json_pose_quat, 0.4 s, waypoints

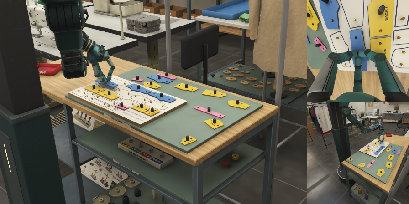R 421 367 62, 20 -14 -97, -79 56 -24, 7, tips 0 -12 151, 10 6 152, -10 6 152. Base. Camera -480 -1097 725, 56 71 -42, 77 -64 -5
{"arm": {"position": [0.421, 0.367, 0.062], "rotation": [0.059, -0.458, 0.881, -0.108], "gripper": 0.007, "thumb": [0.000, -0.012, 0.151], "index": [0.010, 0.006, 0.152], "middle": [-0.010, 0.006, 0.152]}, "base": [0.000, 0.000, 0.000]}

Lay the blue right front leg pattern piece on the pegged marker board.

{"arm": {"position": [0.421, 0.366, 0.049], "rotation": [0.058, -0.457, 0.881, -0.108], "gripper": 0.000, "thumb": [0.000, -0.011, 0.151], "index": [0.008, 0.005, 0.151], "middle": [-0.009, 0.005, 0.151]}}
